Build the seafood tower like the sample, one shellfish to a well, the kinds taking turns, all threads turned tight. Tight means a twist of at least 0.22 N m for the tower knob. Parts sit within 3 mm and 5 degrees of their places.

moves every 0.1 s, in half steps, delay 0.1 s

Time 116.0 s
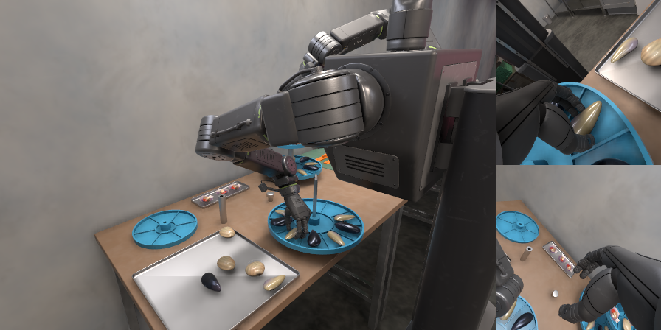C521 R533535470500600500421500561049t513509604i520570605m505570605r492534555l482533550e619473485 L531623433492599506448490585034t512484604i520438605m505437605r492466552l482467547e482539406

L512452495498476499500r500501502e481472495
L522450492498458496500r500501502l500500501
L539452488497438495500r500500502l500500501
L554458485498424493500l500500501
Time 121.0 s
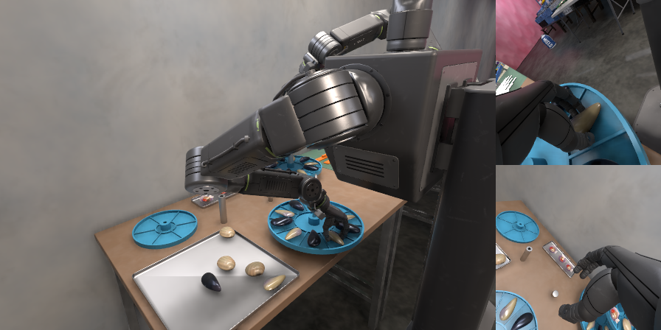C521 R533535470500600500421500561049t513509604i520570605m505570605r492534555l482533550e619473485 L560624426499600500403499474031t513482605i520439605m505438606r491466552l482467547e476553391

hold
Lt500503500
hold
L501496498t500503500
L501490498m500499500
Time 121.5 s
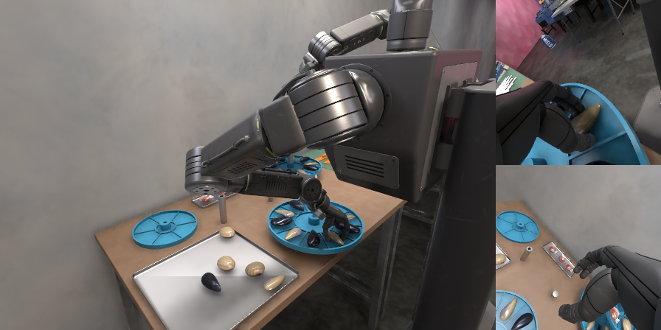C521 R533535469500600500421500561049t513509604i520570605m505570605r492534555l482533550e619473485 L561624426499600500403499474035t513484605i520437605m505436606r491466552l482467547e476553391

L503476500500496500500
L503462503500492500500
L506452508500478500500t501500500m500501500r500500501l500500501
L512450517500462500500t500498500r500500503l500501503
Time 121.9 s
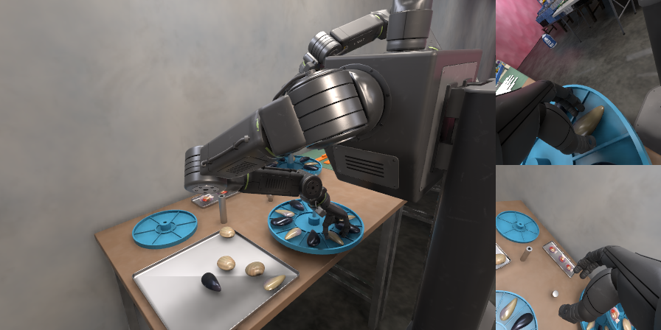C521 R533535470500600500421500561049t513509604i520570605m505570605r492534555l482533550e619473485 L561621426499600500404499473038t513486605i520437605m505435606r491466552l482467547e476552391

L522452531501442498500r500500502l500500501
L530456545501428498500r500500502l500500501
L539466560501418498500l501500501
L544476569501412498500e576574502
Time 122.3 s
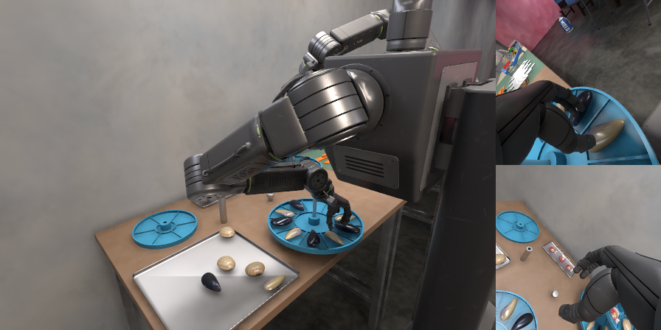C521 R533535469500600500421500561049t513509604i520570605m505570605r492534555l482533550e619473485 L563614430500600500413499450036t513485605i520437605m505436606r491466554l482467548e477557387

L547490575502410501500
L546498576502410501500
L546504574503414500500
L544508567503420500500
